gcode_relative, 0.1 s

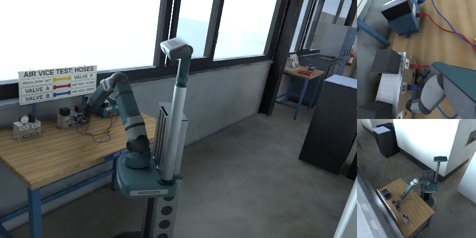R 373 -579 47, 79 -39 -46, -60 -40 -69, 17, tips 17 25 107, 17 70 107, 6 44 76. Base. Camera 319 1305 861, -30 -88 -36, -95 27 15

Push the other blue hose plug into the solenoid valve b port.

G91 G1 X-6.3 Y0.9 Z8.1 A-0.5 B0.4 C0.2 S16.2
M100 (middle) 0.8 -0.4 -2.0
